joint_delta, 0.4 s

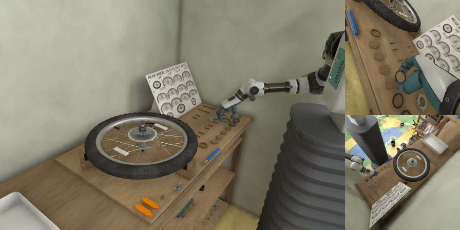R joints -17 49 103 54 -44 -11, 378 -420 854, 1 0 -100, 95 31 2, 35, tips 15 22 124, 24 72 125, 5 72 125, -10 40 59, -21 39 54. Torso joints 444. Base. Camera 359 828 1477, 23 -86 -45, -96 -27 4

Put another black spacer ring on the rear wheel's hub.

R661424492400336583485t501517496i499491498m501491497r500501498l500501499 B500500500
